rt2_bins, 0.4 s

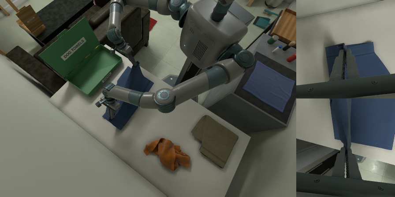R 410 -253 180, -22 45 -87, 15 -86 -49, 5. L 768 -33 105, 33 25 -91, 34 -93 -13, 6. Base. Camera 716 284 1112, -22 -25 -94, -80 60 3

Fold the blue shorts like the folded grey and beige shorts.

0 138 100 73 139 136 127 255 132 113 100 136 119 129 246 128 128 128
